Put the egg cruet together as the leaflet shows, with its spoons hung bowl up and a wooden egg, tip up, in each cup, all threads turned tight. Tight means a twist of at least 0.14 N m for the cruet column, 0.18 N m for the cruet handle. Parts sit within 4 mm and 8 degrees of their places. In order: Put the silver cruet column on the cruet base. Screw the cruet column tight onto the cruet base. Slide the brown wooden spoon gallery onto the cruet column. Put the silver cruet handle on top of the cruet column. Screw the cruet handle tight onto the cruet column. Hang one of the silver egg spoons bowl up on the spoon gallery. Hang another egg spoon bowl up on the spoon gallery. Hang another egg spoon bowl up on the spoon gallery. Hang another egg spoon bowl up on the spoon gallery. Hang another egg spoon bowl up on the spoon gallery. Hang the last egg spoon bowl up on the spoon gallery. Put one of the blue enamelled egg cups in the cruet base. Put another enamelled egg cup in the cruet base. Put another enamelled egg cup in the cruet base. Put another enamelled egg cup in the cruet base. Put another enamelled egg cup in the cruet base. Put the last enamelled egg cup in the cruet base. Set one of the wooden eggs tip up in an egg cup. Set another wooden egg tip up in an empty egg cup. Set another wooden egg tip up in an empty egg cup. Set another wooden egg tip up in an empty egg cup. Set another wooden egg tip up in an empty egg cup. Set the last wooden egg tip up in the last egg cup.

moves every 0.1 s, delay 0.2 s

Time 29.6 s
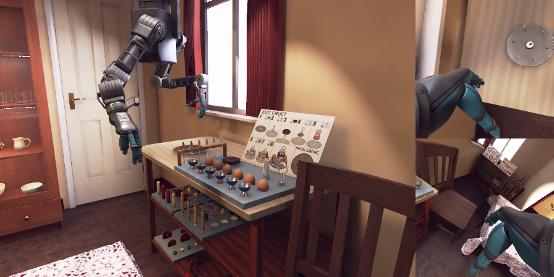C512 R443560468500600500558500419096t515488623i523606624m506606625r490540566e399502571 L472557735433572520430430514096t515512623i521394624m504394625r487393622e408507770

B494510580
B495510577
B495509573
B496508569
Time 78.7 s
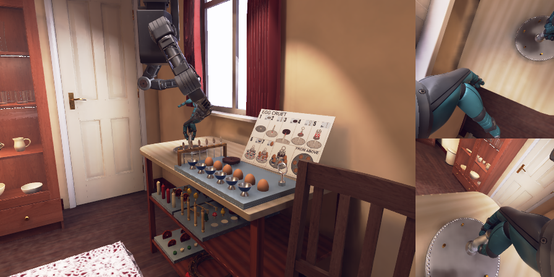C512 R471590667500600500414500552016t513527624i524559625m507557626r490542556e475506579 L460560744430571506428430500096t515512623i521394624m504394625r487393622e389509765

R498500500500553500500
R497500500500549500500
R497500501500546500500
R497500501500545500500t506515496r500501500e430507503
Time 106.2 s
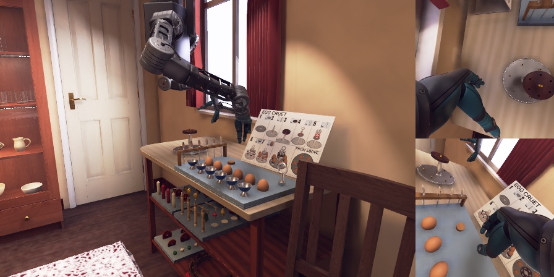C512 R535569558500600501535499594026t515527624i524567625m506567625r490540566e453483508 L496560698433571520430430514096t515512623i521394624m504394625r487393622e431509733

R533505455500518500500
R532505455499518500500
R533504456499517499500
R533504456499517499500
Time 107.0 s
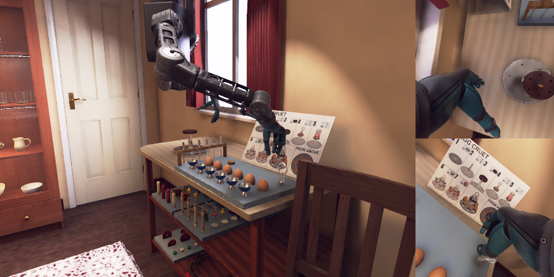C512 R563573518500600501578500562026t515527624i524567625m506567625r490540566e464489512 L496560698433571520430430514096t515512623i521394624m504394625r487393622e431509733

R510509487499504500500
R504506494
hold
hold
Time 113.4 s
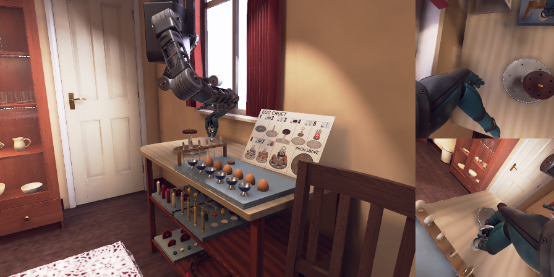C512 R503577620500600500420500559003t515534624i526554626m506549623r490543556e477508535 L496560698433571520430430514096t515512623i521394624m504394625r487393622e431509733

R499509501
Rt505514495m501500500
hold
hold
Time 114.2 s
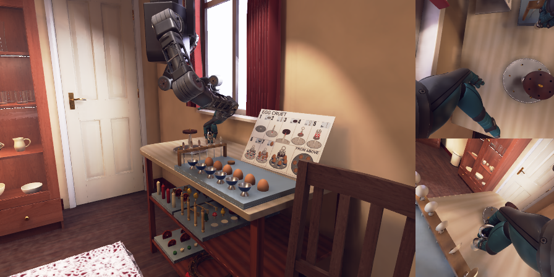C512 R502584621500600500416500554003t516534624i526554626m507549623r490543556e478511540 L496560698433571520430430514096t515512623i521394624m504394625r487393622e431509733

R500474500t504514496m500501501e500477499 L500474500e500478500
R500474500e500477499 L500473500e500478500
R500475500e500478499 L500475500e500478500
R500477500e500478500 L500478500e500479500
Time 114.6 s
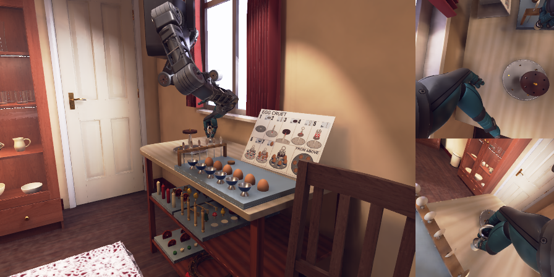C512 R502576621500600500416500554003t516534624i526554626m507549624r490543556e479503539 L496552698433571520430430514096t515512623i521394624m504394625r487393622e431502733

R500479500e500479500 L500479500e500479500
R500483500e500480501 L500483500e500479500
R500489500e500483502 L500489500e500482500
hold
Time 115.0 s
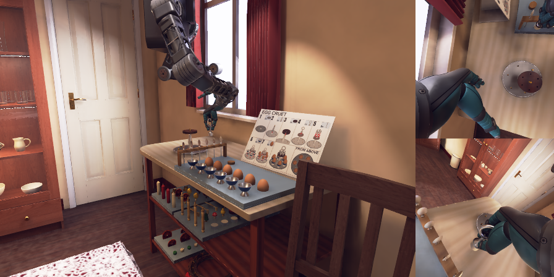C512 R502566621500600500416500554003t516534624i526554626m506550624r490543556e479494539 L496541698433571520430430514096t515512623i521394624m504394625r487393622e431493733

hold
hold
hold
hold
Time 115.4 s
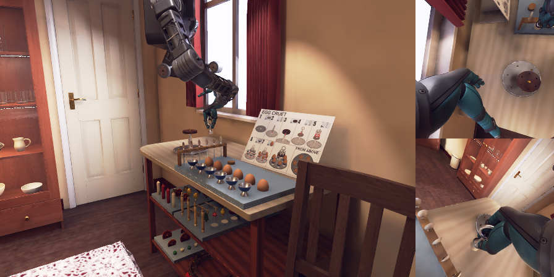C512 R502564621500600500416500554003t516534624i526554626m506550624r490543556e479490540 L496539698433571520430430514096t515512623i521394624m504394625r487393622e431488733

B498503500
L500500500 B491510500
B482520500
B474531501
B467540501
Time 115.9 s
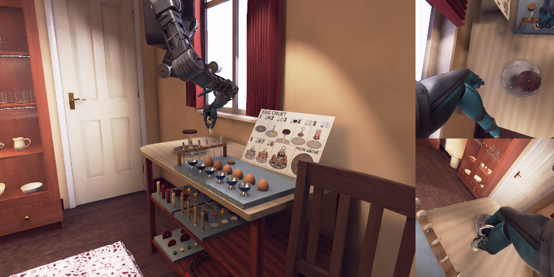C512 R501564622500600500416500554003t516534624i526554626m506550624r490543556e478490541 L495539699433572520430430514096t515512623i521394624m504394625r487393622e430488734

B462545501
B459548500
B459549500
B461547501
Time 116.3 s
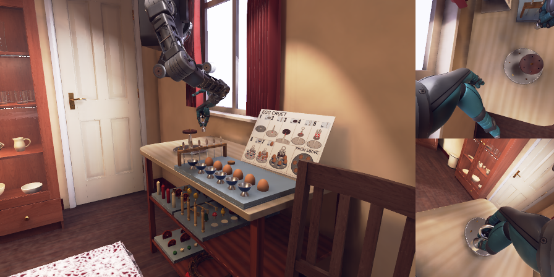C512 R492564636500600500416500553003t516534624i526554626m506550624r490543556e467490558 L486539713433571520430430514096t515512623i521394624m504394625r487393622e419488751

B465541501
B471534501
B480525500
B489514500
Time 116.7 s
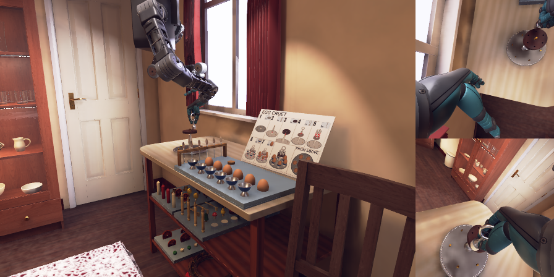C512 R478564659500600500415500553003t516534624i526554626m506550624r490543556e454490580 L472539736433571520430430514096t515512623i521394624m504394625r487393622e406488773

hold
hold
hold
hold
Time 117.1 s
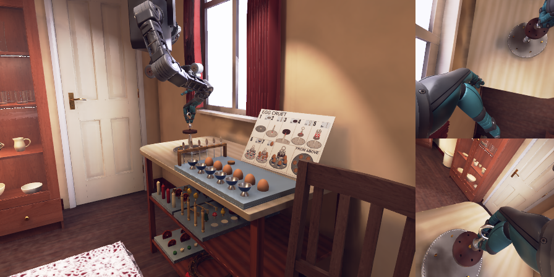C512 R472564669500600500415500553003t516534624i526554626m506550624r490543556e449490588 L465539746433571520430430514096t515512623i521394624m504394625r487393622e401488780

hold
hold
R499497499
R498495498
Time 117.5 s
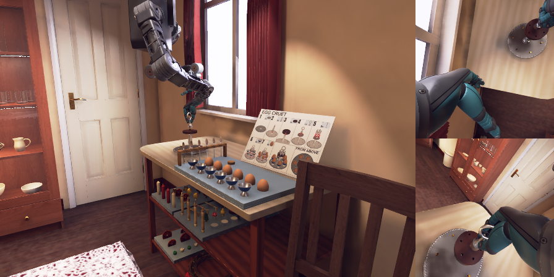C512 R472564668500600500415500553003t516534624i526554626m506550624r490543556e449490587 L466539745433571520430430514096t515512623i521394624m504394625r487393622e401488780

R498498497
R498503497
hold
hold
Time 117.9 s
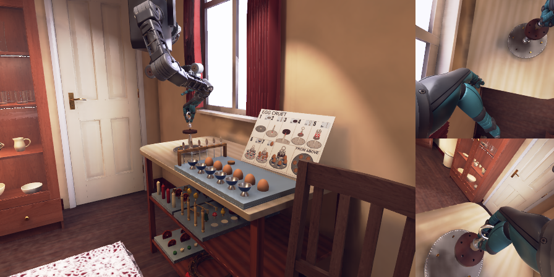C512 R471563668500600500415500553003t516534624i526554626m506550624r490543556e449490586 L466539745433571520430430514096t515512623i521394624m504394625r487393622e401488780

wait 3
R501500500
R501499499
R501499499
hold
hold
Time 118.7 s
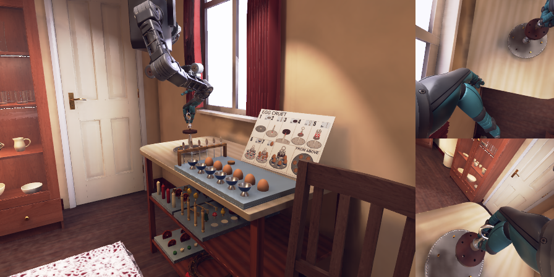C512 R471564667500600500415500553003t516534624i526554626m506550624r490543556e448490586 L466539745433571520430430514096t515512623i521394624m504394625r487393622e401488780

hold
R499502501
R499505502
R499508502
R500508500
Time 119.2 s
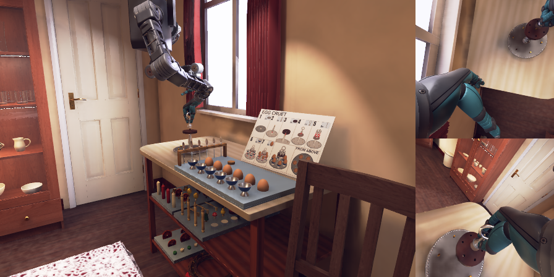C512 R471564667500600500415500553003t516534624i526554626m506550624r490543556e448490586 L466539745433571520430430514096t515512623i521394624m504394625r487393622e401488780

R501507499
R502505499
hold
hold
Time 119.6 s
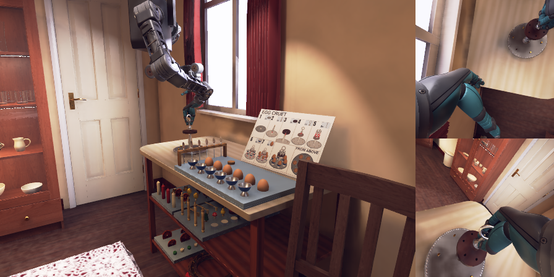C512 R471567668500600500415500553003t516533624i526554626m506550624r490543556e448490587 L466539745433571520430430514096t515512623i521394624m504394625r487393622e401488780

hold
R500502500500510500500
R500502500500522500500
R500502500500534500500
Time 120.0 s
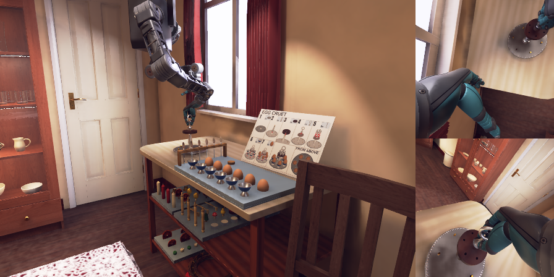C512 R472567667500600500416500554004t516533625i526553626m506550624r490543556e449490588 L466539745433571520430430514096t515512623i521394624m504394625r487393622e401488780

R501503501500543500500
R501503501500547500500
R500502501500548499500
R500502501500548499500
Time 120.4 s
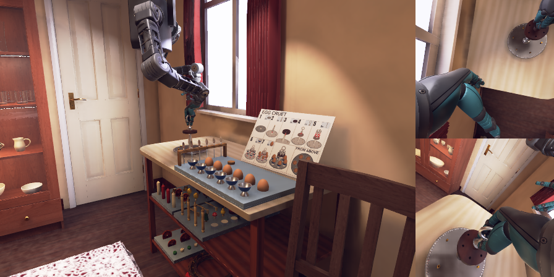C512 R472567667500600500446500584004t516533625i526553626m506550624r490543556e438490582 L466539745433571520430430514096t515512623i521394624m504394625r487393622e401488780

R500502501500548500500
R500502501501548500500e442504510
R500502502501547499500
R500502502500540499500
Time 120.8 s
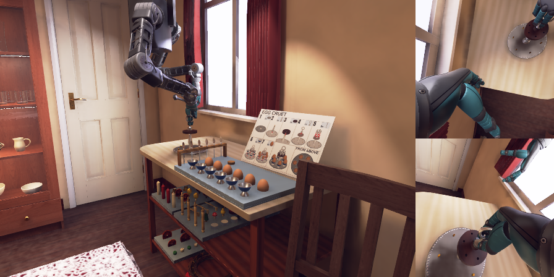C512 R473568667499600499519501598004t515532625i525553626m506550624r490543556e421488577 L466539745433571520430430514096t515512623i521394624m504394625r487393622e401488780

R500502501500531500500t505512497i497491497
R500502501500519500500t502504499i499498499
R500502501500510500500t501500500i500502500m500501500
Rt501498500i500504500m500503500
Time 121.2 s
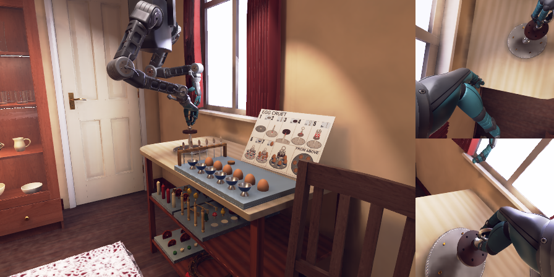C512 R473568667500600500565500576004t514531625i525552626m506550624r490543556e397491588 L466539745433571520430430514096t515512623i521394624m504394625r487393622e401489780

Rt501496500i501506500m500506500
Rt502486499i500517500m501523501r500498504
Rt501477498i499524500m500526501r500497506
Rt500486499m500520501r500498507
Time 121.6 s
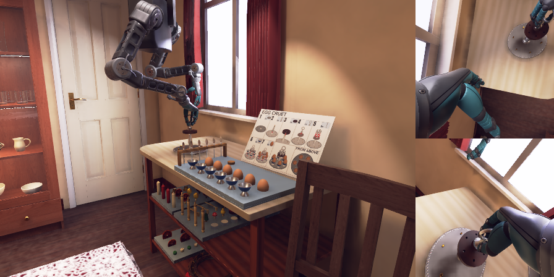C512 R473568667500600500569500573014t515527625i526557626m506555624r490543556e393491592 L466539745433571520430430514096t515512623i521394624m504394625r487393622e401489780

Rt499497500
Rr500501505
R499499501i499500500r500500504
R499497501t500502500r500500504
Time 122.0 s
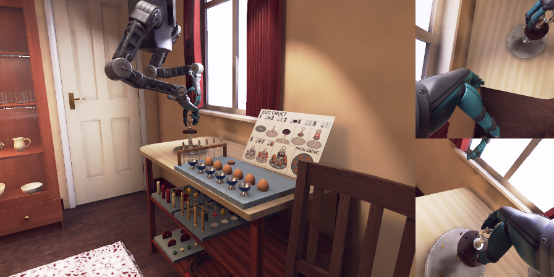C512 R473568667500600500569500573052t515512624i524579626m507579625r490540563e393491592 L466539745433571520430430514096t515512623i521394624m504394625r487393622e401489780

R499494500r500500503
R499488500
R499483499
R499481498r500500499
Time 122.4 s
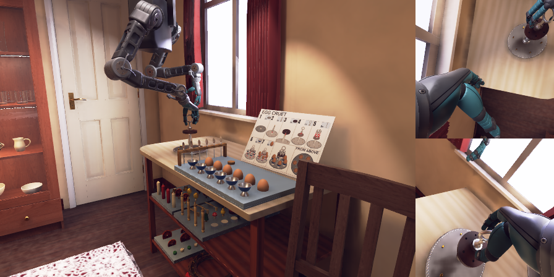C512 R473566667500600500569500573050t515514624i524579626m507579625r490540568e393491591 L466539745433571520430430514096t515512623i521394624m504394625r487393622e401489780

R497483499500498500500r500500498
R494488502500494500500
R493493508500490500500
R495497514500488500500
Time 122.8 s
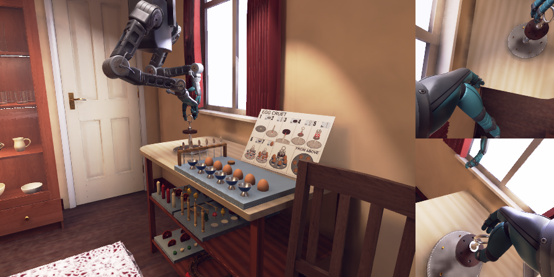C512 R472560666500600500568500573050t515514624i524579626m507579625r490540567e392489589 L466539745433571520430430514096t515512623i521394624m504394625r487393622e401489780

R500499520500487500500
R505500523500487500500
R510500522500488500500
R516500517501488500500
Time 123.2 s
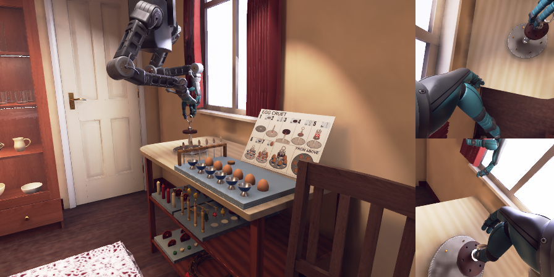C512 R470558673500600500553500585050t515514624i524579626m507579625r490540566e398490587 L466539745433571520430430514096t515512623i521394624m504394625r487393622e401489780

R520500509501488500500
R520500497500488500500t500505500
R515500488500487500500
R507501480500487500500t497502500
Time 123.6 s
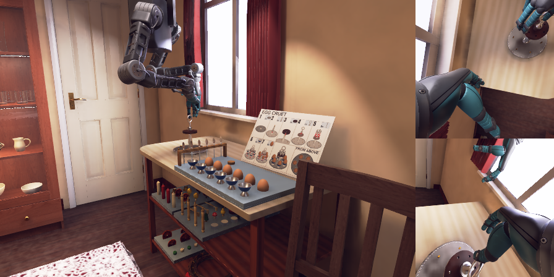C512 R476558679500600500538500593051t518513624i524579626m507579625r490540566e410495589 L466539745433571520430430514096t515512623i521394624m504394625r487393622e401489780

R497501477500488500500t496499500
R487502479500488500500t497497500
R480501486500487500500t499496500
R475501495500487501500t501495500
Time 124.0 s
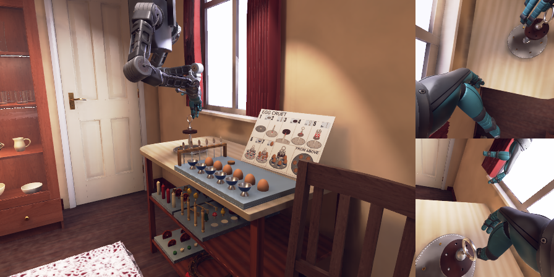C512 R478558671501600500521500598045t513518624i524579626m507579625r490540566e418491582 L466539745433571520430430514096t515512623i521394624m504394625r487393622e401489780

R475500504500488501500t502495500
R479500513500488500500t503496500
R486500519500488500500t504498501
R495500522500488501500t505501501
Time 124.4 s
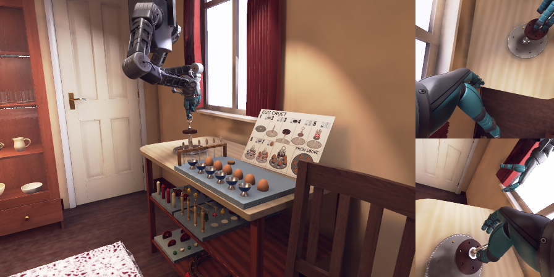C512 R469558670500600500503500600051t512513624i524579626m507579625r490540566e419488577 L466539745433571520430430514096t515512623i521394624m504394625r487393622e401489780

R505500520501488501500
R513500514501488500500t503506500e520510516
R517500506500488500500t501508500e521506512
R520500496500488499500t498507499
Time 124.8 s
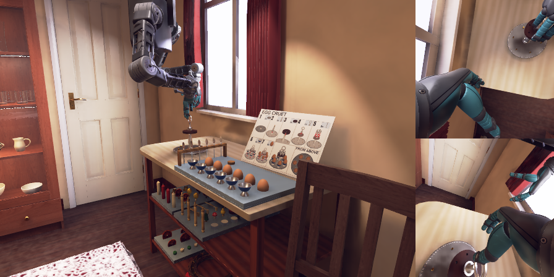C512 R467558678500600500487500599056t516508625i524579626m507579625r490540566e424492582 L466539745433571520430430514096t515512623i521394624m504394625r487393622e401489780

R519500486500488499500t495504499
R510501477500488500500t494500500
R500501475500487500500t495496500
R490502477500487500500t497494500
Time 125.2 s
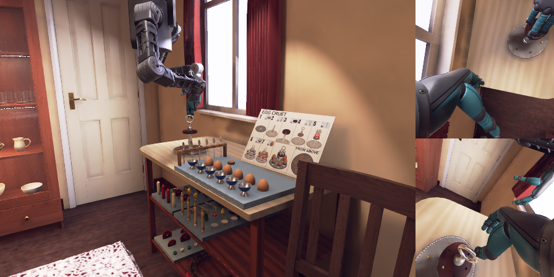C512 R474558676500600500468500595044t517520624i524579626m507579625r490540566e432493584 L466539745433571520430430514096t515512623i521394624m504394625r487393622e401488780

R482501483500488500500t499494500
R476501491500488501500
R476500500499488501500t503496501
R479500510500488500500
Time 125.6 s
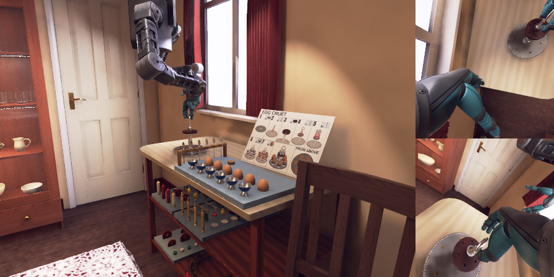C512 R469558668501600500451500587049t511515624i524579626m507579625r490540566e433489579 L466539745433571520430430514096t515512623i521394624m504394625r487393622e401488780

R486500517500488500500t505501501
R495500520500488500500
R504500518500488500500t504506500
R512499513500488500500t501507500
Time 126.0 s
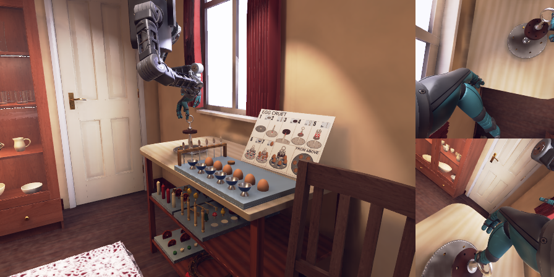C512 R462558672500600500437500577056t514508625i524579626m507579625r490540566e434490581 L466539745433571520430430514096t515512623i521394624m504394625r487393622e401488780

R519500506500487500500t497507499
R523501497500487500500t493503499
R521501486500487500500t492499499
R512501478500488500500t495495500
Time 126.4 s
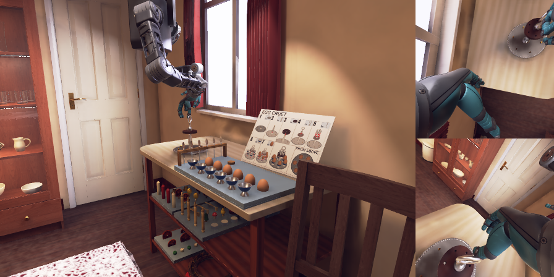C512 R465558677500600500425500567046t521518625i524579626m507579625r490540566e442493588 L465539745433571520430430514096t515512623i521394624m504394625r487393622e401488780

R503501475500488500500t498494500
R492501476500488500500t500494501
R485500480500488500500t502495501
R479500489500488500500
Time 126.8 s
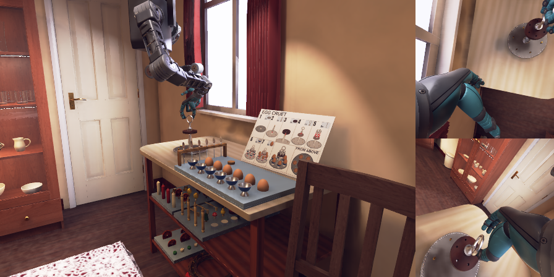C512 R470558668500600500413500550047t511517624i524579626m507579625r490540566e447491587 L466539745433571520430430514096t515512623i521394624m504394625r487393622e401488780

R477500498500488500500t504499500
R479500508500487501500t504502500
R486500514500488501500t504504500
R496500518500488500500t504506500
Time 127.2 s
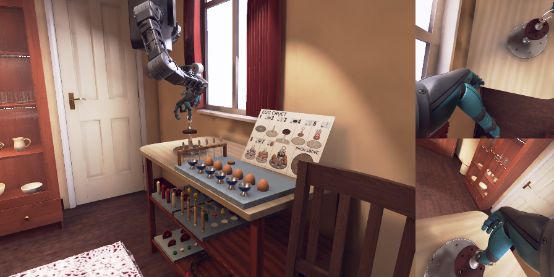C512 R461558665501600500406501534055t513509624i524579626m507579625r490540566e446489584 L466539745433571520430430514096t515512623i521394624m504394625r487393622e401488780

R504500517500488500500t501507500
R514500515500487500500t497506500
R520501510500487500500
R525502500500487500500t490498500
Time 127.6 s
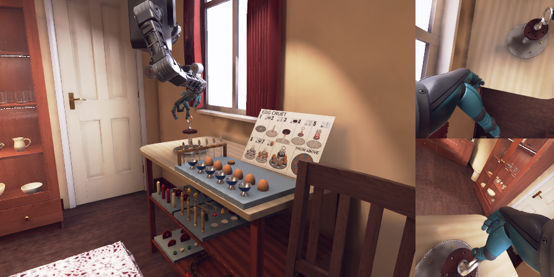C512 R459558670500600500402500519050t524514624i524579626m507579625r490540566e450492590 L466539745433571520430430514096t515512623i521394624m504394625r487393622e401488780

R523502488500487500500t490494500
R516501479500488500500t494493500
R508501477500488501500t497493500
R502501480500488501500t501494500
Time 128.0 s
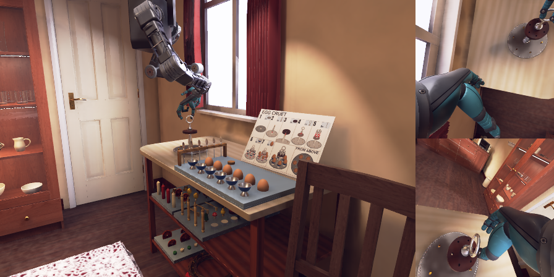C512 R468558669501600500400501499045t512518624i524579626m507579625r490540566e457491595 L466539745433571520430430514096t515512623i521394624m504394625r487393622e401489780

R499500485500488500500t503496500
R497500490500488500500t504499501
R499501496500489500500t505501501i500490500m500490500
R505503505i500488500m500488500
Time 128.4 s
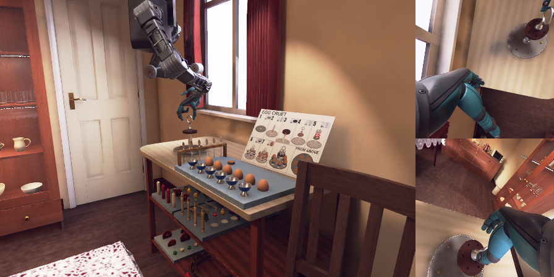C512 R469559661500600500402500481053t510510624i524579626m507579625r490540566e459488592 L466539745433571520430430514096t515512623i521394624m504394625r487393622e401488780

R509503511i500495500m500495500
R510503512t501509499i500499499m500500499r500500499
R507502510t501515498i500497498m499498498r500500497
Rt500507500i500496500m500496500r501500500
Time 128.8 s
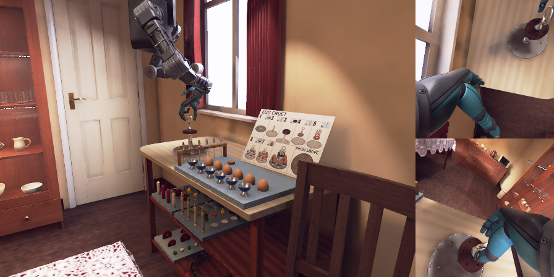C512 R470560663500600500403500474043t515511625i524569626m507569625r490540566e461488595 L466539745433571520430430514096t515512623i521394624m504394625r487393622e401488780

Rt500509501r500500501
Rt500502501m500498501
Rt500505500i500499500
R500501500500504500500t500504499i500497500m500497500
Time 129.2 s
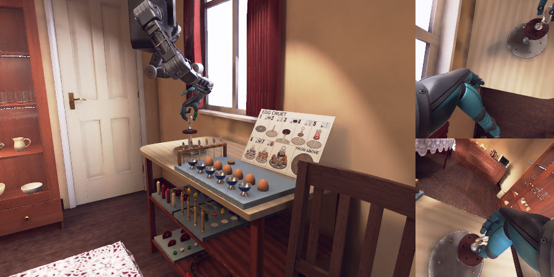C512 R472560665500600500403500474027t515524625i524566625m507567625r490540566e463489597 L466539745433571520430430514096t515512623i521394624m504394625r487393622e401488780

R500501500500513500500t500502500i500499500m500499500
R499500500500525500500m500501500
R498500500500536500500i500501500
R498500500500544500500i500501500m500501500
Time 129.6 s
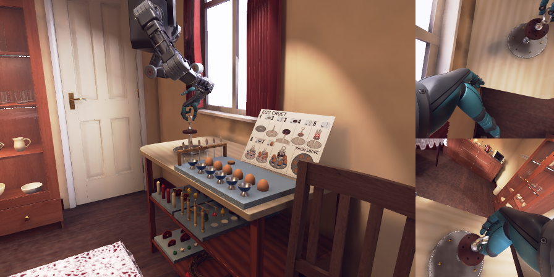C512 R472560665500600500401500486022t515528624i524565625m506565625r490540566e461489596 L466539745433571520430430514096t515512623i521394624m504394625r487393622e401488780

R498500500500547500500
R498500500500547500500
R499500500500547500500m500499500
R499500501500544500500t500501500
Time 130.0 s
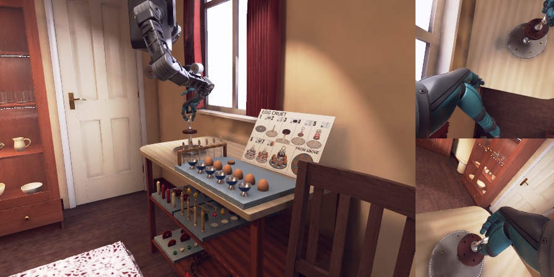C512 R471560665500600500412500547024t515527625i524566625m506566625r490540566e450490587 L466539745433571520430430514096t515512623i521394624m504394625r487393622e401488780

R499500501501536500500
R500500501501525499500
R500500500500512499500t501501499
hold
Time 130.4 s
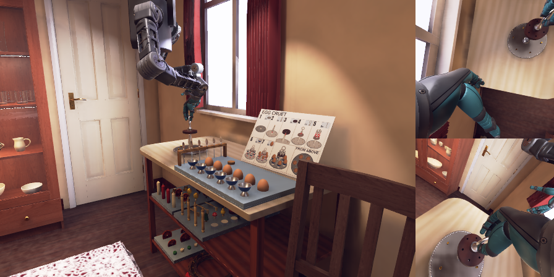C512 R471560665500600500452500588024t514527625i524566625m507566625r490540566e435488579 L466539745433571520430430514096t515512623i521394624m504394625r487393622e401488780

hold
Rm499498500
R500500500500503500500
R500500500500510500500
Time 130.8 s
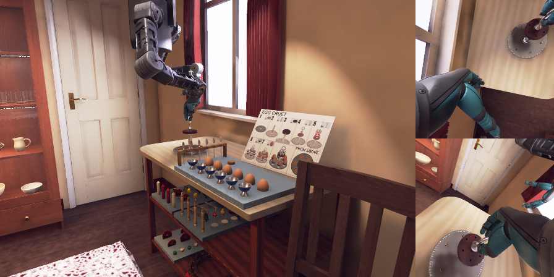C512 R471560666500600500457500590023t515528624i524566625m507566625r490540566e432488577 L466539745433571520430430514096t515512623i521394624m504394625r487393622e401488780

R500500501500518500500t500500501m500499499
R500500501500527500500
R500500501500532500500e467498496
R500500501500534500500
